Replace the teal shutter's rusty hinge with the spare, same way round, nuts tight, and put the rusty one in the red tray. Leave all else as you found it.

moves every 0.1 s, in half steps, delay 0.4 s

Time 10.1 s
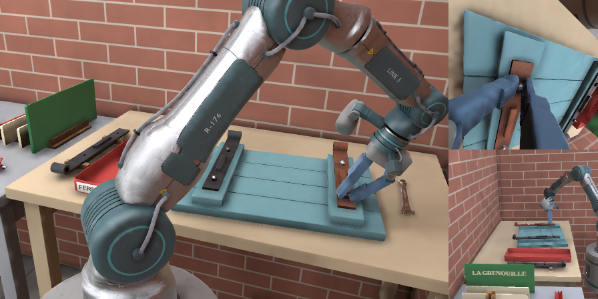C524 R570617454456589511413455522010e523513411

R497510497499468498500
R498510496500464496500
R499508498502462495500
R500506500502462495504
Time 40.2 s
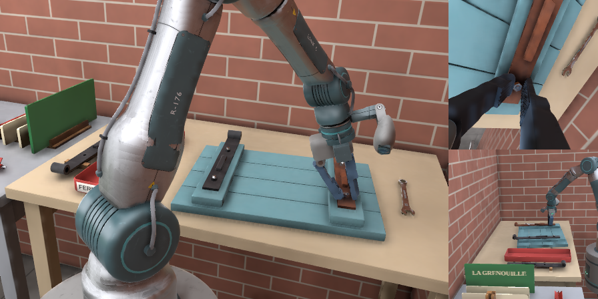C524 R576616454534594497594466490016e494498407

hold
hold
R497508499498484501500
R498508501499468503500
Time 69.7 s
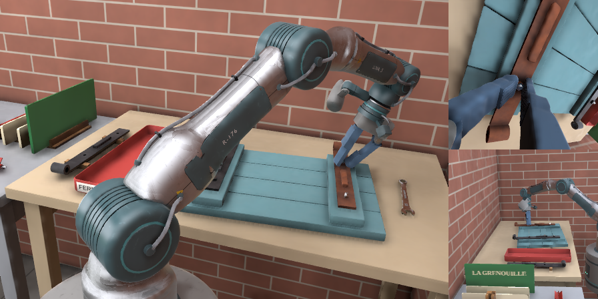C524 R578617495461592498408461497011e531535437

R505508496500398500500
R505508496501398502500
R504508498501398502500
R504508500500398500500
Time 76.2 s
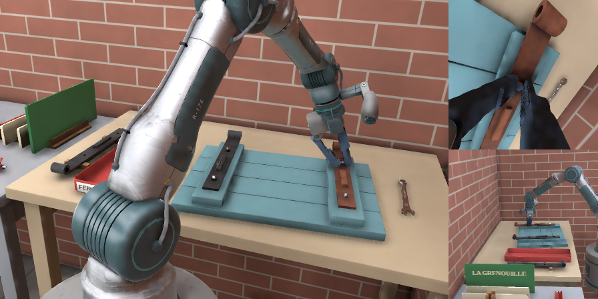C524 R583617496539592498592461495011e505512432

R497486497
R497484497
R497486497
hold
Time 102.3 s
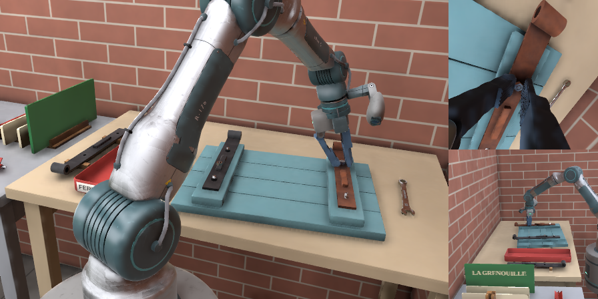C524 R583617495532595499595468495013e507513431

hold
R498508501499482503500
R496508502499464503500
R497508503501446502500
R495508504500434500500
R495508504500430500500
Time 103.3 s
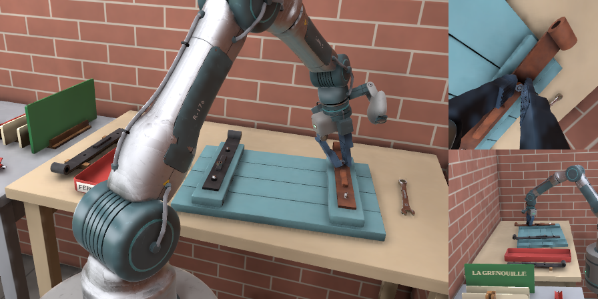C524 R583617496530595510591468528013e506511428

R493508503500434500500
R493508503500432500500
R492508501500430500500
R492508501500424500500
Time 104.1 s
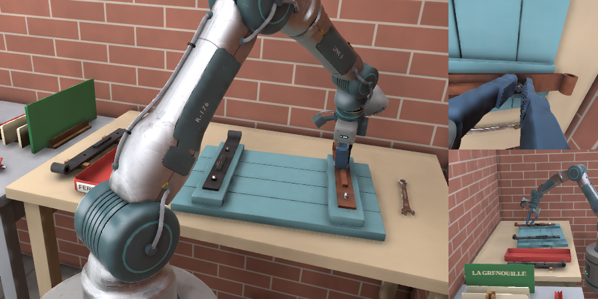C524 R581617498510595530529469591013e511511423

R489506496500396500500
R490506493500394500500
R490506493500394500500
R492506493500394500500
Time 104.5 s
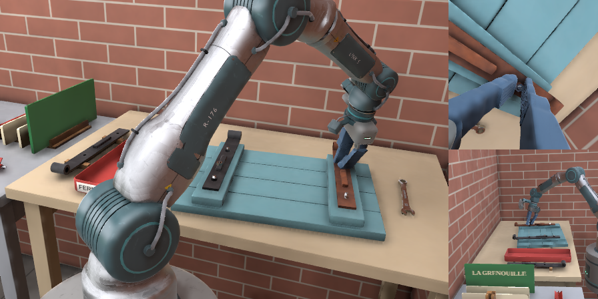C524 R580617498491595529471469590013e518515425

R493506490500394500500
R495506489500394500500
R498506490500394500500
R500506489501394502500
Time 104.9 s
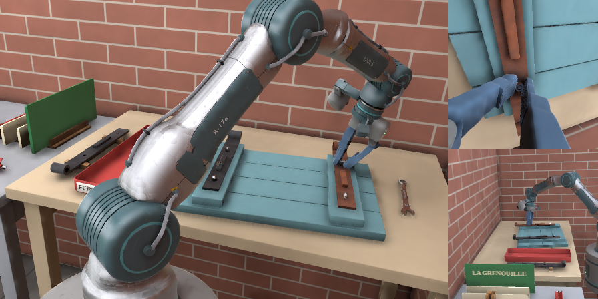C524 R579617497473595515417469546013e525524431

R500506491501394502500
R502506490500394500500
R505506491500394500500
R506506493500394500500
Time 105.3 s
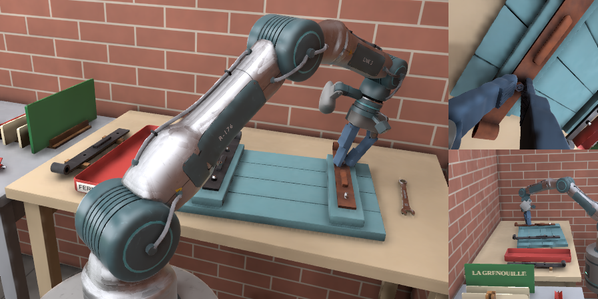C524 R578617495471595492408470475013e528533439

R506506495500398500500
R505506498500416500500
R504506498500438500495
R502506499500466500504
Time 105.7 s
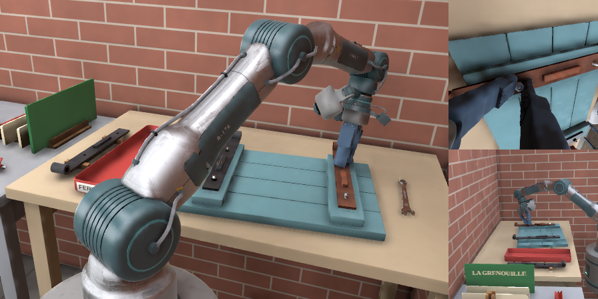C524 R579617493484595473451469419013e524535444

R499506498501486502500
hold
hold
hold
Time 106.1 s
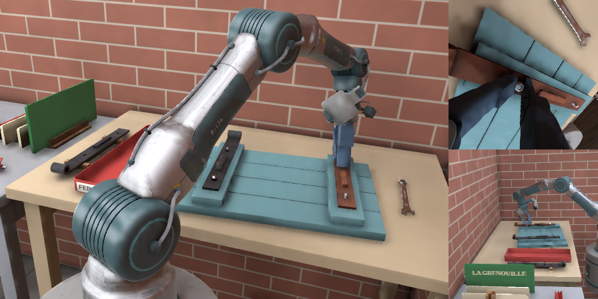C524 R581617493502595469506469405012e519530444

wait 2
R499502498
R499498498
R499490498
R496480500
R478456499502490499500
R453440499504478500500
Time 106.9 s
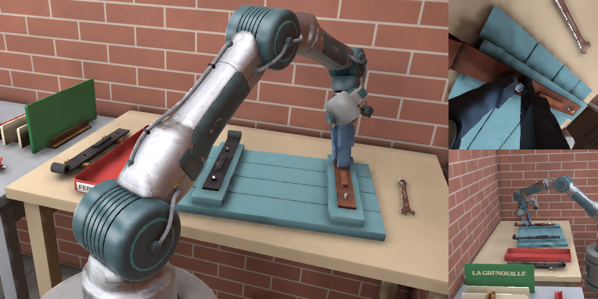C524 R581617493503595469511469406012e518529444

R417450500505462502500
R390474499506450504500
R376492501505442502500
R373494500505440502500
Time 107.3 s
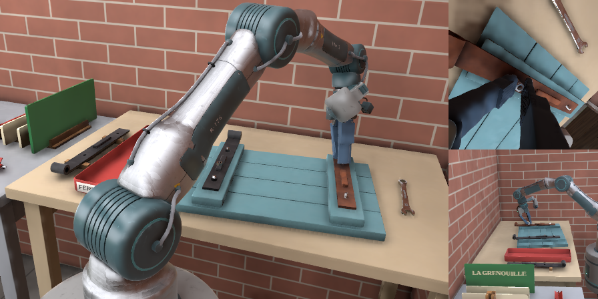C524 R580613493504595470514469406012e516527443

R374496502503440501500
R376498501503440501500
R376498501500440500500
R375498499499442498500
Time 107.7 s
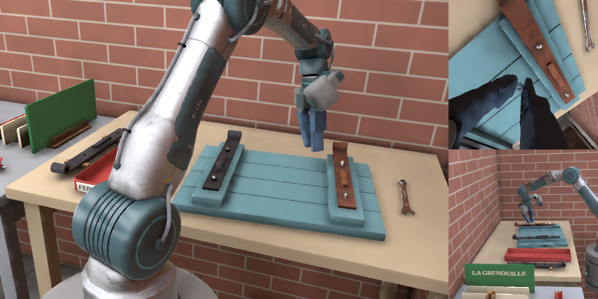C524 R559607493512596476546473415012e500511434

R382500500498444496500
R395504501497450497500
R417512500497460497500
R439520501497472497500
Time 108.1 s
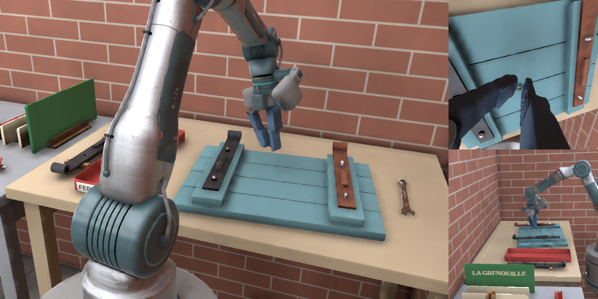C524 R533606493522597485578474443012e484501424

R467520499499484498500
R488518499
R499510498
hold
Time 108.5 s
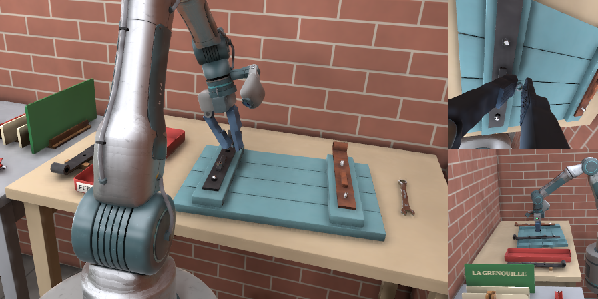C524 R511608493529595493592470475012e474497418

hold
hold
hold
hold
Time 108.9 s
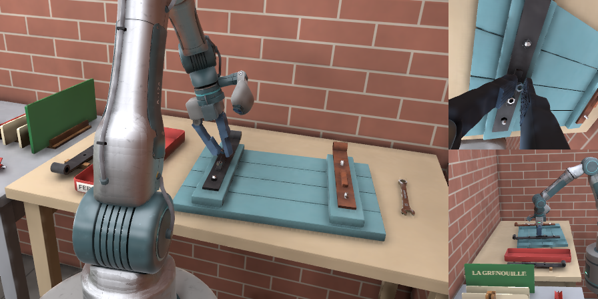C524 R506612493531595494593469482012e472498418

R502498499
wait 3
R497506499
R496512500
R497514499
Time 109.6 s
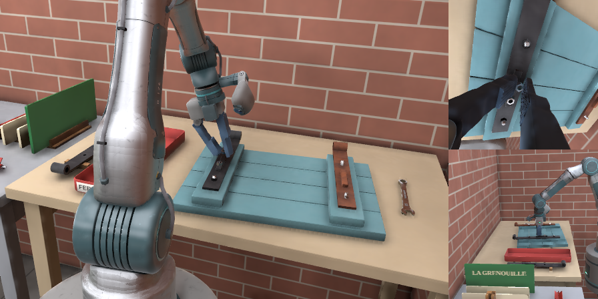C524 R506612493530595494593469482012e472498419

R499512498
R499510498
R499508498
hold
hold
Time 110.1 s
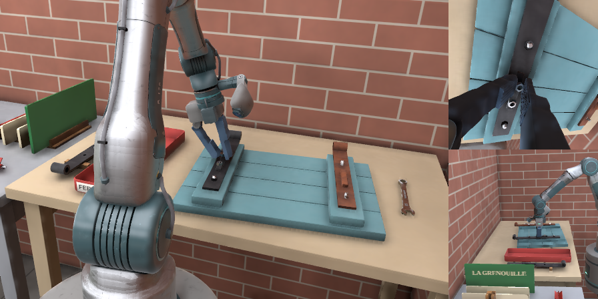C524 R506614494531595494593469482012e472498420

R499500498
R499498498500500500510
R499498498500500500504
hold
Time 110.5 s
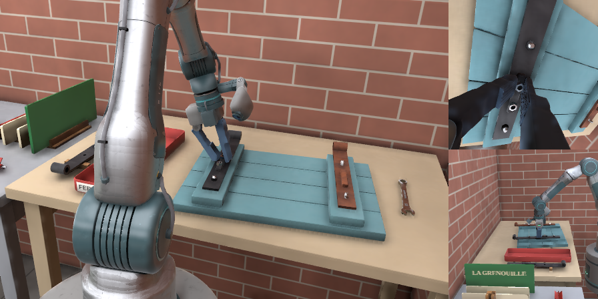C524 R506615494531595494593469482012e473498421

hold
R501496497
R501494497
R503490497
R503482497
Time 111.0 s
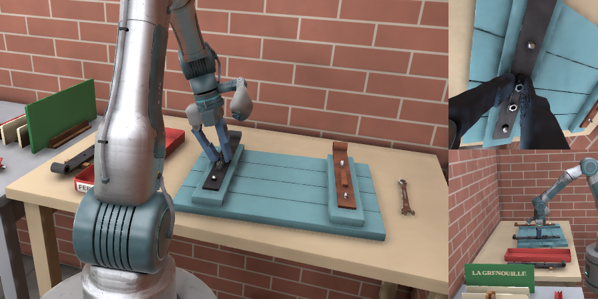C524 R506616494531595494593469482016e473498421

R505474498501504502517
R520464495508524503500
R539458494516550502500
R558468487523578503500
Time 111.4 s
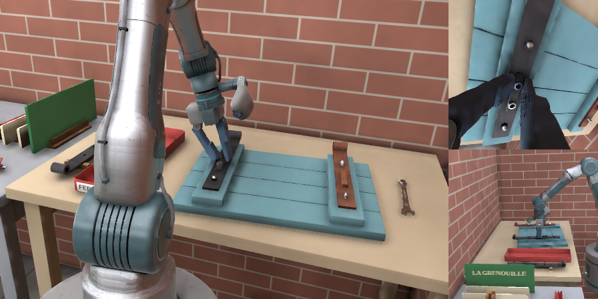C524 R506614493531595494593469482016e473498420

R570484486528594503500
R577494485528602503500
R577496485526604504500
R577498485524604505500
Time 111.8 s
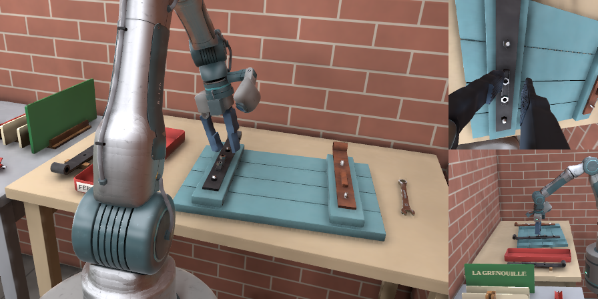C524 R512607493528596495586473457033e474497417

R577498485522604505500
R575496486520604504500
R574498484518604505500
R574498484516604506500
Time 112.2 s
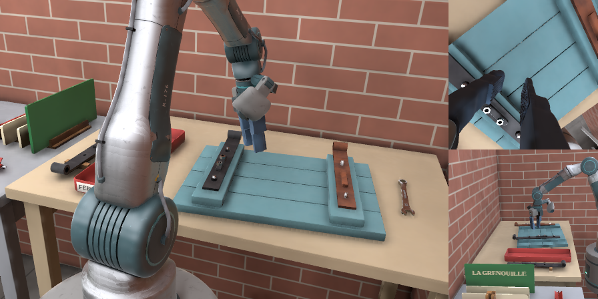C524 R528606490520598496532489406033e480498416

R576498484514606507500
R575496486511606506500
R575498486510604507500
R569500487508598507500
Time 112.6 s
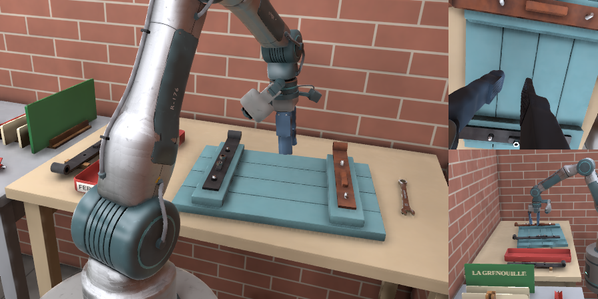C524 R545606488512599497457503410033e488500418

R562504487507590506500
R552508490504574505500
R540512491502558504500
R522516495501534502500
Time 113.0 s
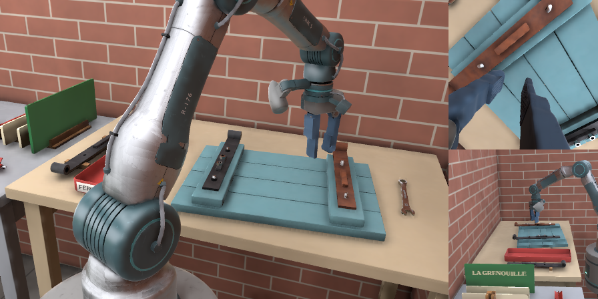C524 R561606485504600498406503466033e498503420

R508516499500514500500
R499508498
hold
R497496499
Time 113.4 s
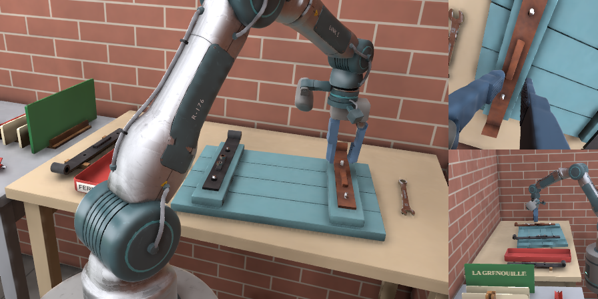C524 R572609483499600500401499516033e507508423

hold
hold
hold
hold
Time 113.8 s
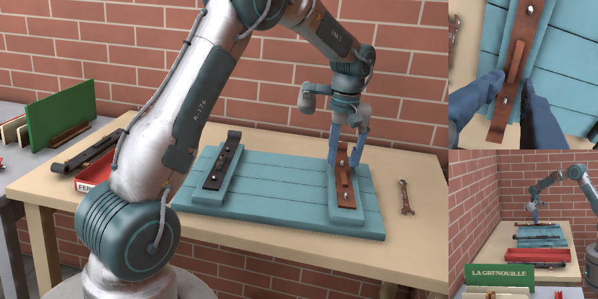C524 R572611483499600500402500519033e508509423

R495496498
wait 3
R502510499
R504520500502500499500
R502524499
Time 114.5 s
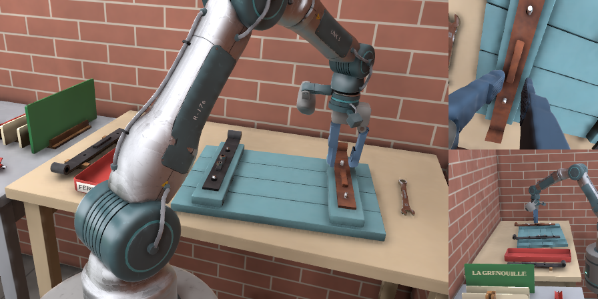C524 R572611483500600500402500518033e508509423

R499520498
R499516498
R501514497
R501510497
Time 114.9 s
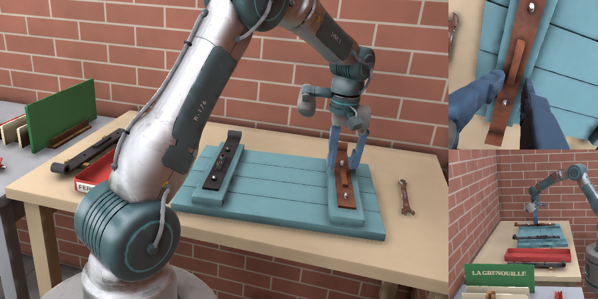C524 R573613483500600500402500518033e509510424

R502506499
hold
R499506498500500500486
hold
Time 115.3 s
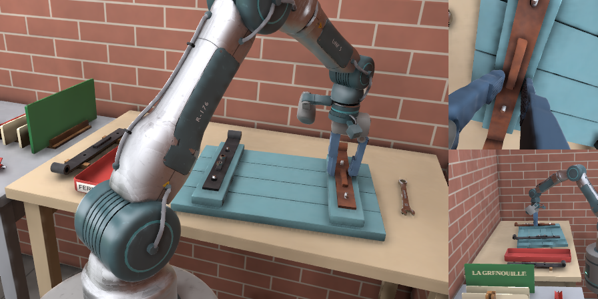C524 R573618483500600500402500518033e510511425

hold
hold
hold
hold
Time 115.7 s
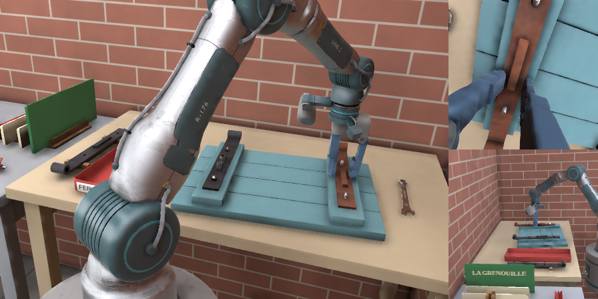C524 R573618483501600500402501518032e510511425

R497500499
R497494499
R497486499
R497478499
R497468499
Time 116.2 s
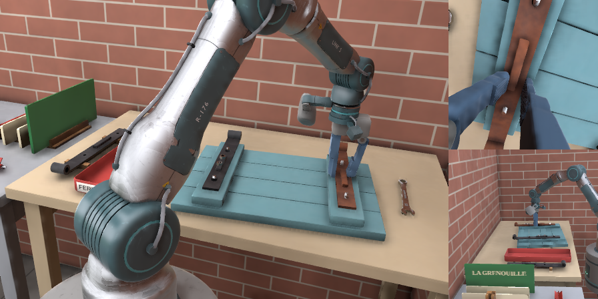C524 R574618483501600500402501519026e510511425

R496460500
R487440501
R469428505
R436436513502502499500
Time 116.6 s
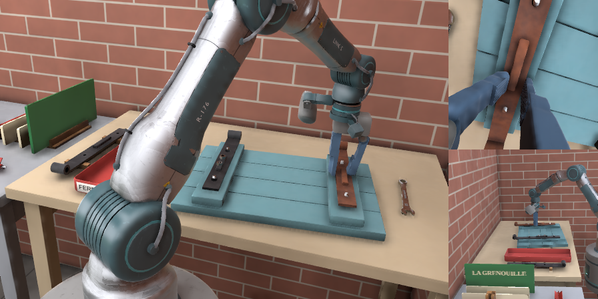C524 R573616483500600500402500518026e510511425

R404460521
R388480524500502500500
R386490525500502500500
R386494525500502500500
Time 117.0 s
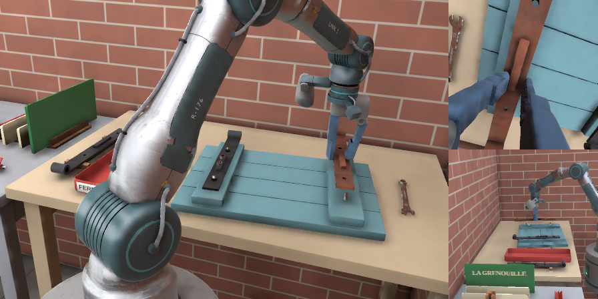C524 R569605484500600500402500519026e506507422

R386494525500502500500
R386494525
R386494525501502502500
R384494525
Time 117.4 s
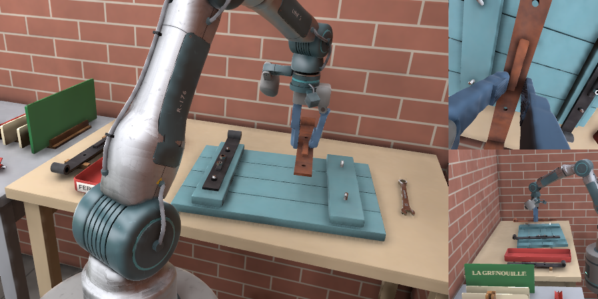C524 R546602489500600500402500521026e494502419

R384494525502502499500
R383496524502502499500
R386494525
R386496525501502502500
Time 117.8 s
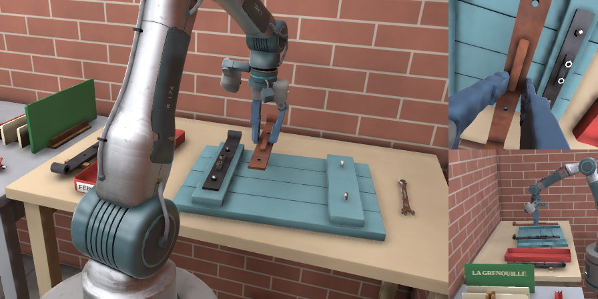C524 R523602494500600500403500522026e484498417

R387494526
R386494525501502502500
R386494525501502502500
R386496525500502500500
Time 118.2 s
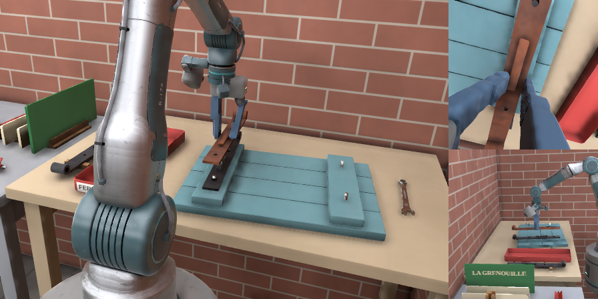C524 R498602499501600500403501524026e476497415

R387496526502502499500
R387496526503502501500
R389498526501502502500
R399510523
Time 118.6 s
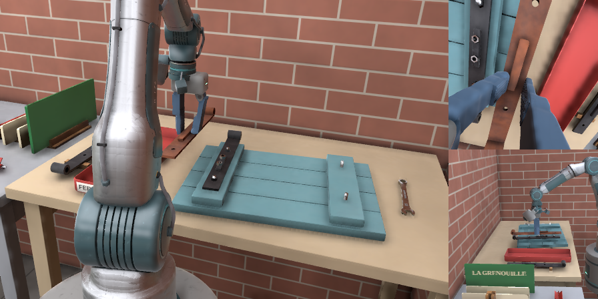C524 R474602504500600500403500526026e469497417

R414526519
R444538512
R472542506503502501500
R492534501
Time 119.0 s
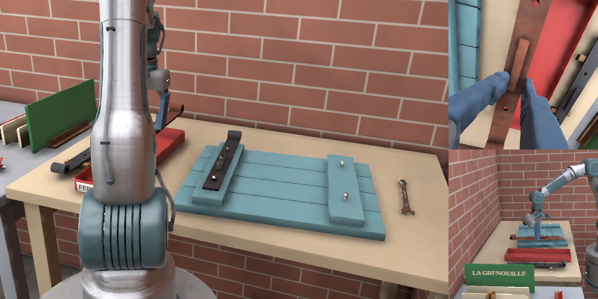C524 R450602509501600500404501527026e462499422

R500520500
R502506499
hold
hold
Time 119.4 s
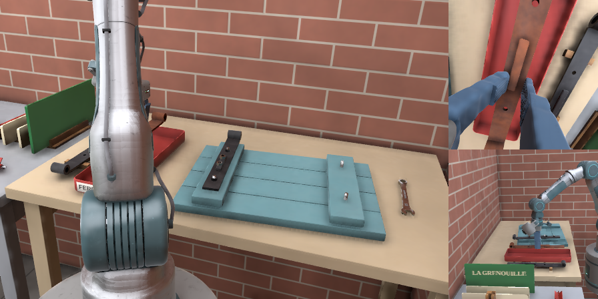C524 R440612511500600500404500528026e457502428

hold
hold
R504494498
R505494498
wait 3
